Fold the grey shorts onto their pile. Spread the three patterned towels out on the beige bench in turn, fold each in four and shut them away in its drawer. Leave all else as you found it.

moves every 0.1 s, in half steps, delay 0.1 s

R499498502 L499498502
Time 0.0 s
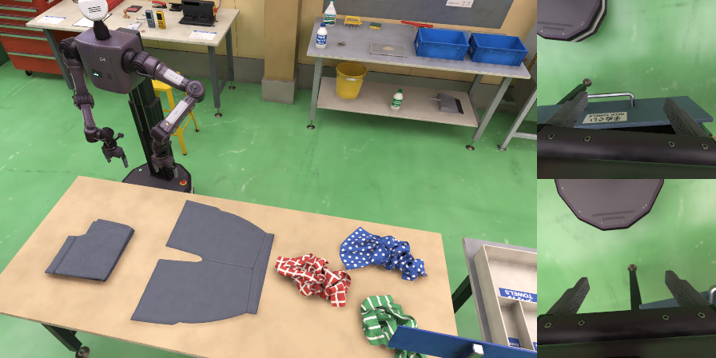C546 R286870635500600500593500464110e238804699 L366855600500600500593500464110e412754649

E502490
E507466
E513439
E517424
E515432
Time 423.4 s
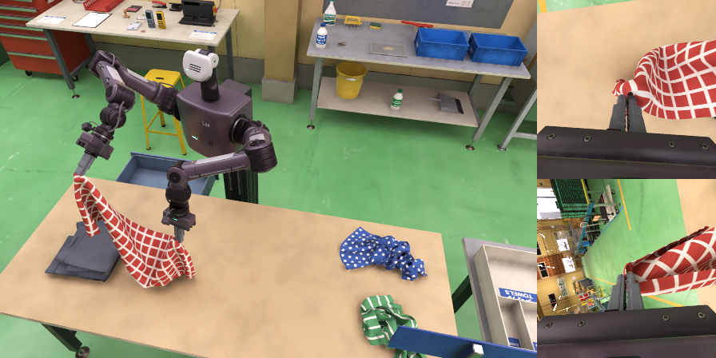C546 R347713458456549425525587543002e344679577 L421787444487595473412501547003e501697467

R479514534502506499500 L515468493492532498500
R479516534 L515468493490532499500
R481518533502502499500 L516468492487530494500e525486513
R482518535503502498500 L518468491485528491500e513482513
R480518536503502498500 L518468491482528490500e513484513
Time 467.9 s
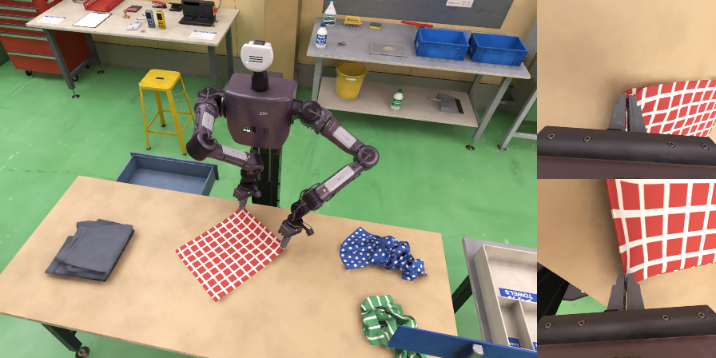C546 R472848533481597483426475437002e438732517 L521847477469591474430459441003e606756528

R498498502 L498498500
R496498503 L496496501
R495498503 L496496501
L496498501
hold
hold
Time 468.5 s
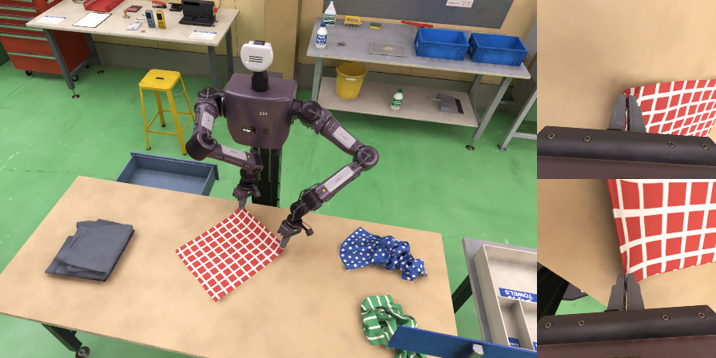C546 R472847534481597483426475437002e437731517 L520847477469591474430459441003e605757527

hold
R505508505e498518502 L506506507
R508514511e498532502 L508514511
R511516512e500530500 L511516512
R511516512502500498500e496528503 L511514512
R511518512 L511516514
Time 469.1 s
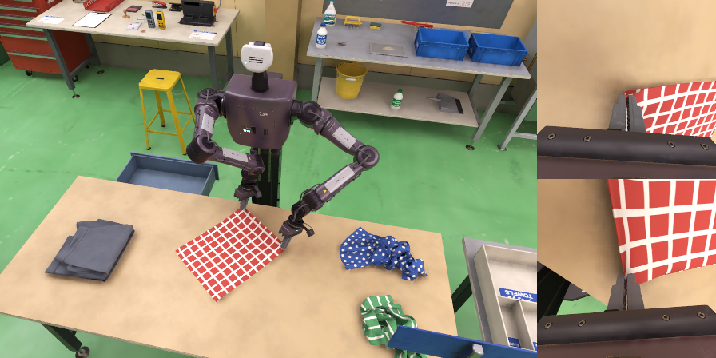C546 R474850535481597484426475437002e438738517 L522850479469591474430459441003e607757529

R508516511 L509516512
R506510509 L506510507
hold
hold
hold
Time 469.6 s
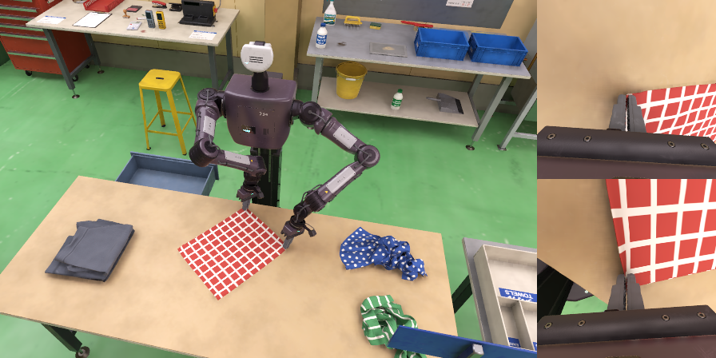C546 R476853537482597484426476437002e439741518 L524853480469591474430459441003e607757530

hold
R498498502500500500510 L498498502500500500505
R498498502500500500505
R498500502500500498508 L500498502500500500508
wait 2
R500498502
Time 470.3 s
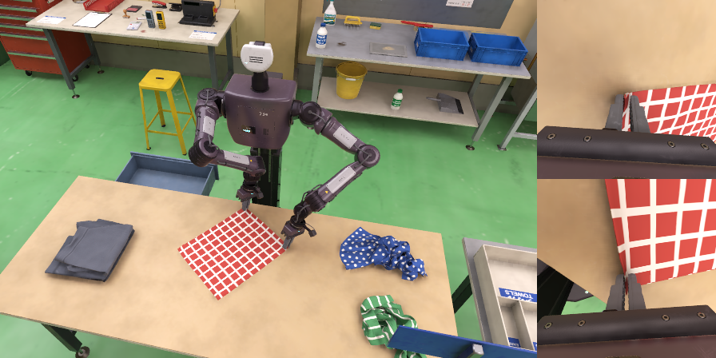C546 R476853537482597484426476437005e439741518 L524853480469591474430459441011e607757530

hold
hold
R498500502500500500505 L499498504500500498505
hold
R501498504500500500508 L501498504500500500507
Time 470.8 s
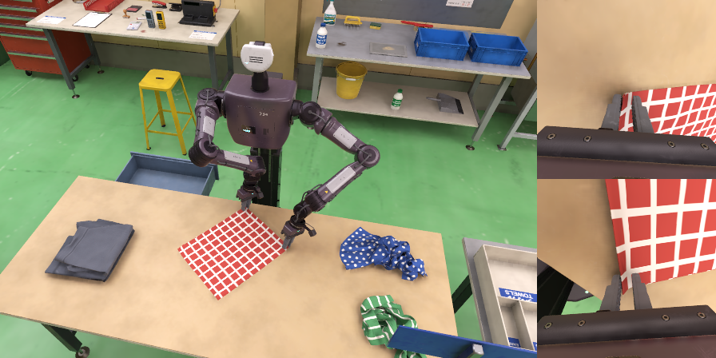C546 R476853537482597484426476437015e439741518 L524853481469592474430460441016e607757530

R506494507504500497500 L503494505
R508488509505500495507 L508488509502500498507
R506482509505500493500 L508480509503500495500
R504476509507500492500 L506474509503500495503
R501464506507500492500 L501462504507500492500
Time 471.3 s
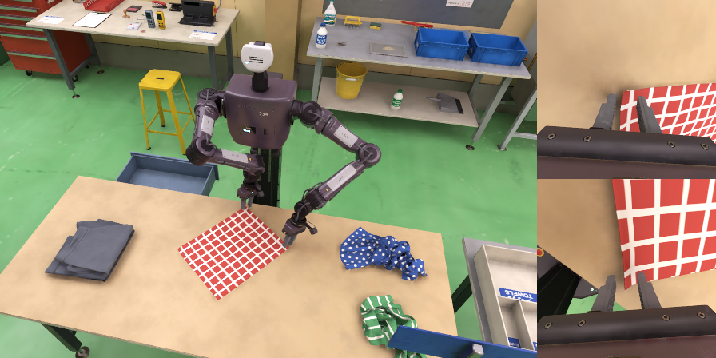C546 R477850538486598488425481436030e436739517 L526850482471592475429462440033e608756531

R498452500505500493505 L496452499510500490503
R494450499505500493500 L491450498510500488500
R491454496505502493500 L491452498510498488500
R488464492503510495500 L494464501508494490500
R486476491502518498504 L496476503507488494504
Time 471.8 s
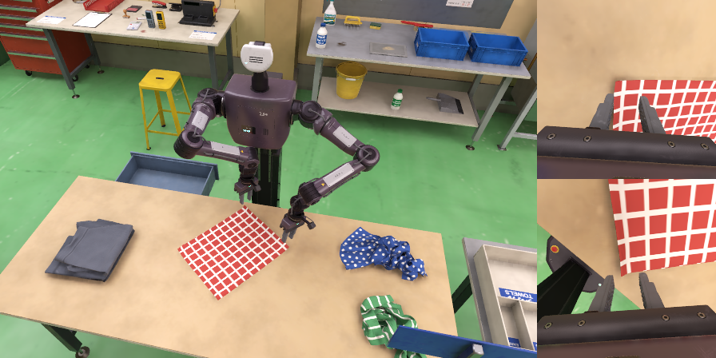C546 R476838537493599493423490437035e426730518 L525838481480597483427474437036e605754525

R483482489499520496500 L497484505505484497500
R481482486497520496500 L497484505505484497500
R476482481497522496500 L495484505505484497500
R471484479497522496504 L495486505505486497504
R466486476498520498500 L495488505505486495500e483492479
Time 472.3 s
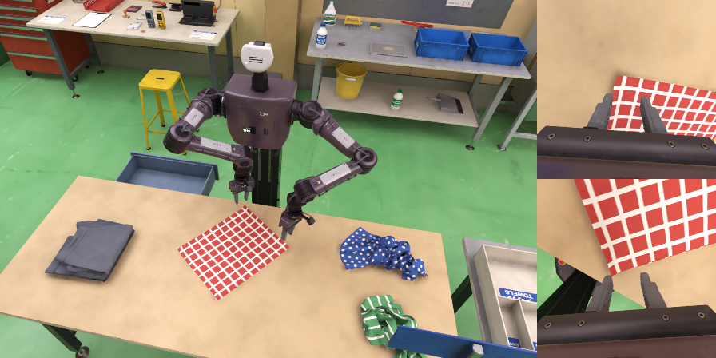C546 R470833532495600493411492455043e413725522 L524833482486598486437480424044e601754520

R464486473498520498500 L495488507505484495500e485488479
R459486470499522496500 L495488507505484497500e486490482
R457486468499522496503 L498488509505484497503e487492484
R454488465497520496500 L498490509505486497500e487492484
R451490461497520496500 L496490509505486497500e486488482
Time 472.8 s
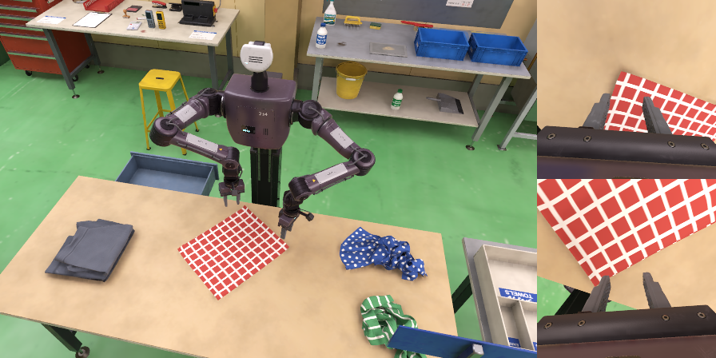C546 R459829523496600492404494474046e399721529 L524831484491599490449487415047e598751516

R446490458498522498500 L498492511505484497500e487490484
R444490456498522498504 L498492511505484497504e487492486
R441490453497520496500 L499492513505484497500e487490486
R438492449497520496500 L500492512505486495500e487490486
R434494448497522496500 L501494514505486497500e487492488
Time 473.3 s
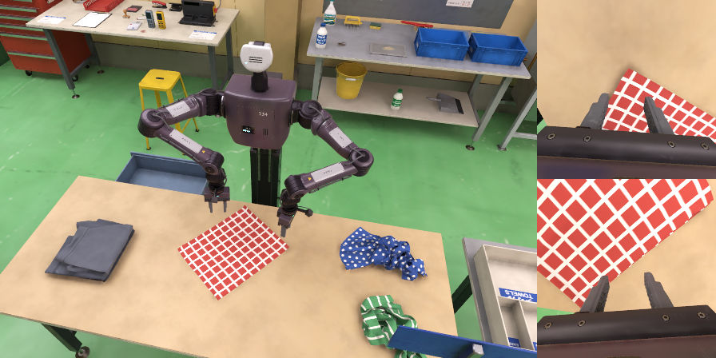C546 R443827509497600491400497494050e387719539 L523829486496600494462493408051e595748512

R431494445497522496504 L499496515505484497504e492492489
R429494441498520498500 L502496518505484497500e490492490
R426494440498520498500e476518523 L502496518505484497500e492490491
R424496438499522496500 L502498520505486497500e490494492
R425500442499520496500 L502498518504486497500e492494493
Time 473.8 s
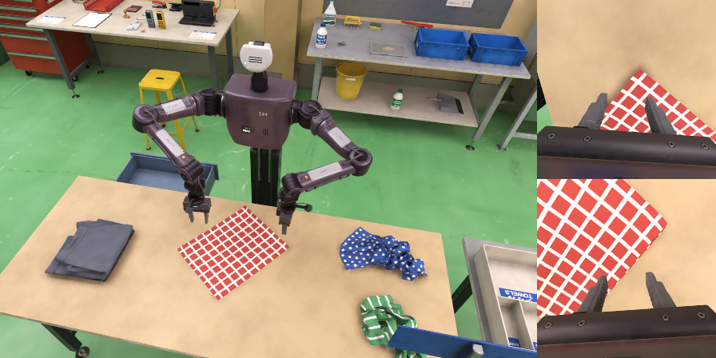C546 R425826494498600490401499513054e380721546 L524828490499600498475498403055e593746511

R453498463498512498500 L502498512e495492495
R485498489 L501498506502498500500e497496496
hold
hold
hold
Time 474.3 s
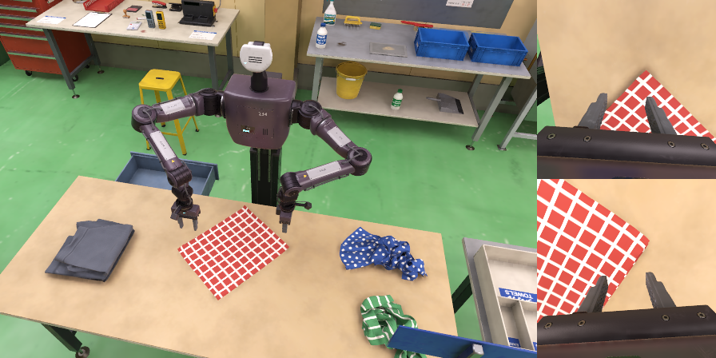C546 R417826488499599490402501520054e379722548 L524828492500600500480500402055e593745510

hold
hold
R502498502
hold
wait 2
R508510482500510500503 L486508511500486500503e485498489
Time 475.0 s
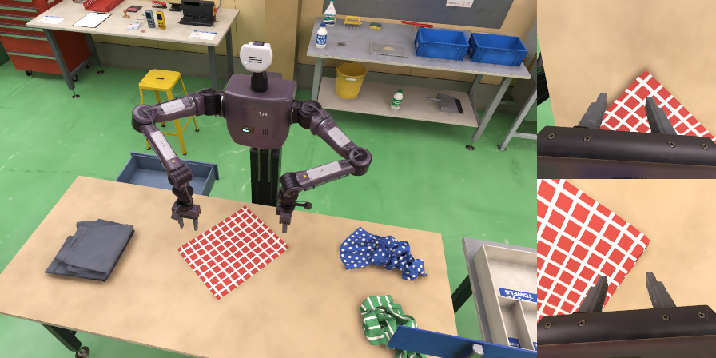C546 R417826487499599490402501520054e379722547 L524828492500600500479500402055e593745510

R515520462500522500500 L471516518500472500500e474498481
R517524454502526500500 L465520519500466500500e465498477
R517524454502524500500 L467520519500466500500e467496478
R517522456500524500500 L468520521500468500500e465496479
R518520458500526500500 L466520523500468500500e461494478
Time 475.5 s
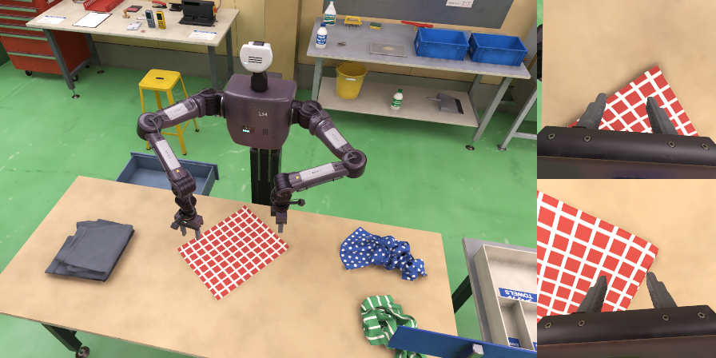C546 R421832476497600491408501539057e389727536 L516833496500600500506500400058e585744505

R518520458500526500500 L466518523498468500500e461496479
R517522456500524500500 L468518523500468500500e461498481
R517522454500524498500 L468520523500466500500e459498482
R517522454500524498503 L467518519500466500500e458496482
R517522456500524500500 L465518519500468500500e458506486
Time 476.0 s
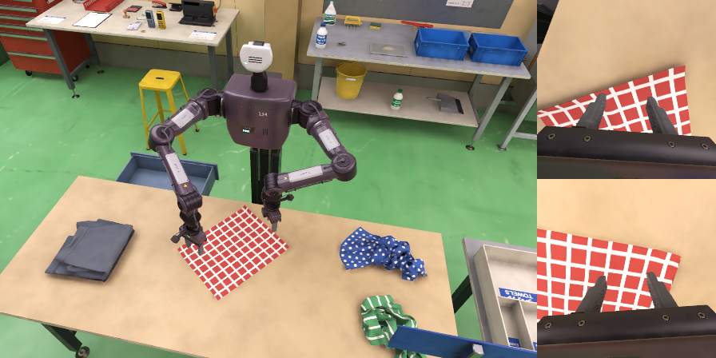C546 R425838465496600493419501559057e399733528 L508838501500600500534500406058e576743500

R518522458500526500500 L466520521500468500503e465518491
R517522456500526500500 L468520523500468500500
R516520460500522500500 L472518520500470500500
R512510477500514500500 L482510514500482502500
L493502506498494502500
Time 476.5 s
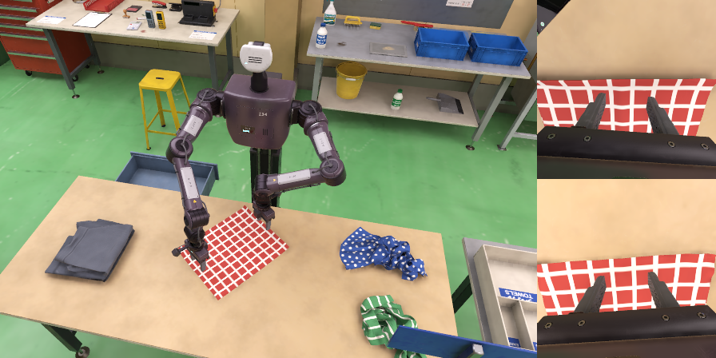C546 R431845451495600496436500577060e420743520 L498844507500600501562500422061e565748498

hold
L501498504500500500500
R498498502 L500498502
hold
hold
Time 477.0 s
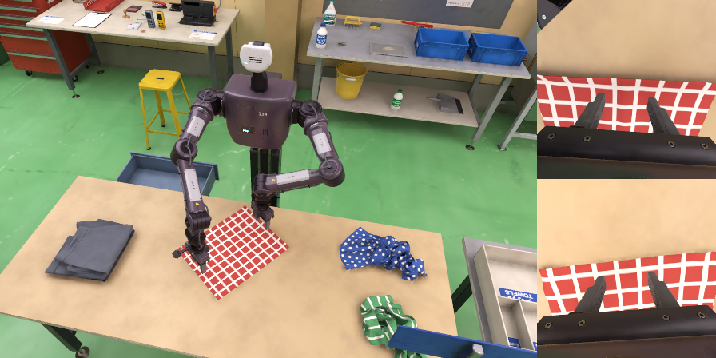C546 R431845450495600495437500577060e420743520 L498844507500600500563500423061e566748498

hold
hold
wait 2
R499496506
R497496507
hold
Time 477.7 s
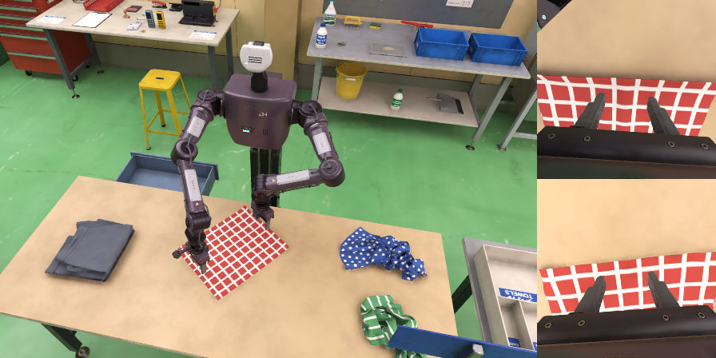C546 R431845451495600495436500577060e420743520 L498844507500600500563500423061e566748498

hold
R501498506
hold
R501508506 L500510502
R502526508 L500528502
R502536508 L501536504
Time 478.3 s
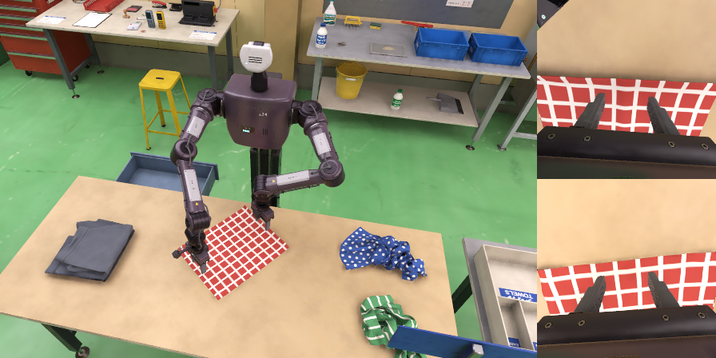C546 R431846451495600495437500577060e419744520 L498846507500600500563500423061e565748498

R499532506 L500532502
R499522506 L500524502
R499514506 L498516502
R501510506 L499510504
R501506504 L500508502
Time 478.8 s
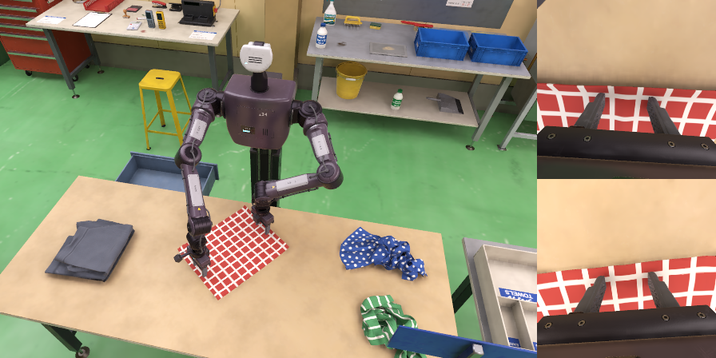C546 R431854452495600495437500577060e423750521 L498854507500600500563500423061e564753499

R501504504 L500506502500500500497
R499504506500500500497 L500504502
R499504506500500500509
L500502502500500500509
hold
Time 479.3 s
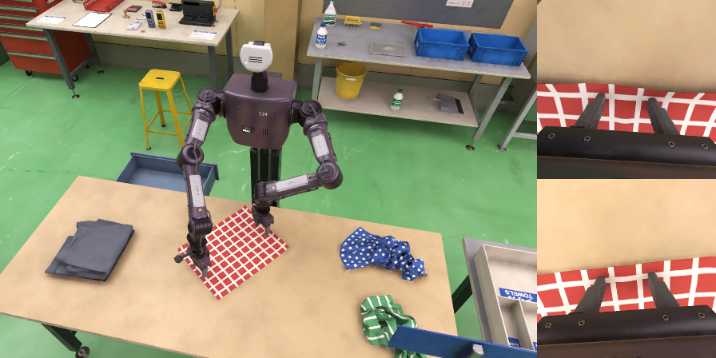C546 R431855451495600495437500577060e425750521 L498855507500600500563500423058e564754499

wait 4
R499504506500500500497 L500500502500500500497
R499504506500500500496
R499504506500500500508
L500502500500500500508
L500502502500500500497
R499504506500500500497 L500500502
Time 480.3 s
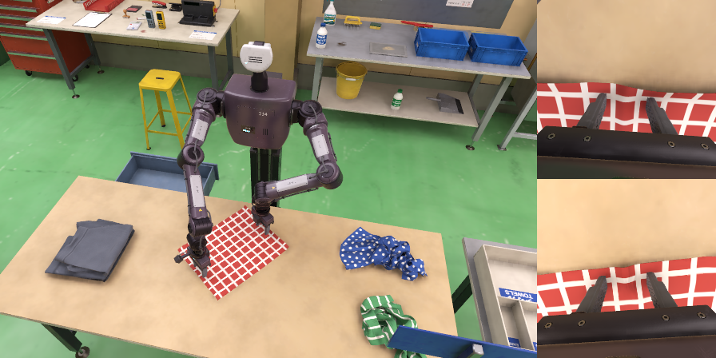C546 R431855451495600495437500577056e425750521 L498855507500600500563500422057e564754499

hold
L500502502500500500497
R499504506500500500497
L500500502500500500497
R499504506500500500497
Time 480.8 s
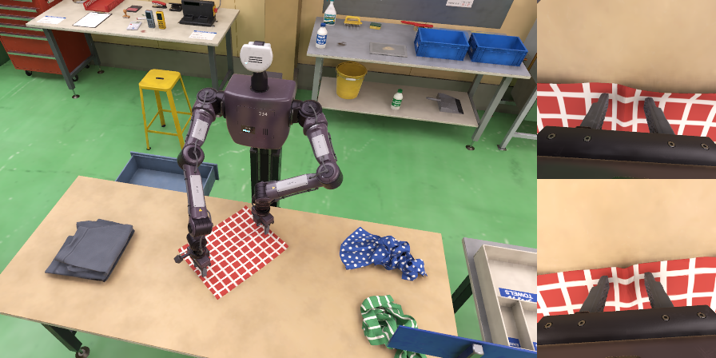C546 R431855451495600496437500577051e425751521 L498855507500600500563500422048e564754499

L500502502500500500497
R499504506500500500497
L500500502500500500497
R500504508500500500497
L498502502500500500497
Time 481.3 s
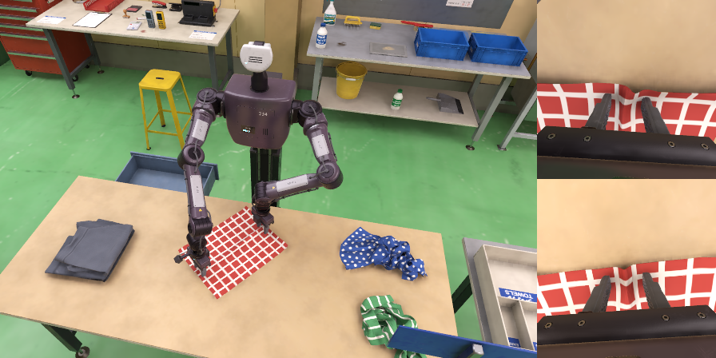C546 R431855451495600496437500577045e425751521 L498855507500600500563500422043e564754499

R499504506500500500497
L500502502500500500497
R499504506500500500497
L500502502502500500497
R499504506500500500497
